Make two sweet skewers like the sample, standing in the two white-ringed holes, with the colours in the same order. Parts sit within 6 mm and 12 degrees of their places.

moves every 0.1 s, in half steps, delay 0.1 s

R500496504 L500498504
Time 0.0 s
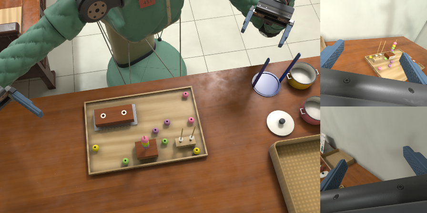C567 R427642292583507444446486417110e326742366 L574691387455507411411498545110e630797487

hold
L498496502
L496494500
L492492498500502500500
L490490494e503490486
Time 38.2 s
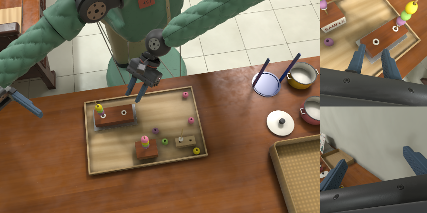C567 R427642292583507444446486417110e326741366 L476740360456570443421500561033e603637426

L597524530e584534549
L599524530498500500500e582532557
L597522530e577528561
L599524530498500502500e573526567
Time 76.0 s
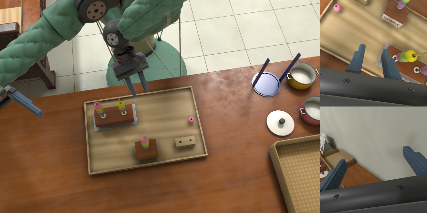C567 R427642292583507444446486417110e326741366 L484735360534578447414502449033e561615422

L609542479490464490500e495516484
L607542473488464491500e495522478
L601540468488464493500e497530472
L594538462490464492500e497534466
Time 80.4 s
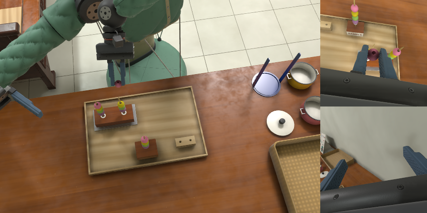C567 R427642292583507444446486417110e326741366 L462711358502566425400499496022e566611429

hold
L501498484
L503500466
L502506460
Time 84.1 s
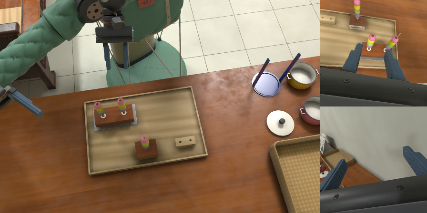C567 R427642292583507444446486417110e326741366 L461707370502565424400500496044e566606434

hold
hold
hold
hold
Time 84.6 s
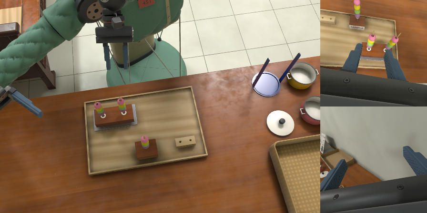C567 R427642292583507444446486417110e326741366 L461707370502565424400500496044e566606434

done
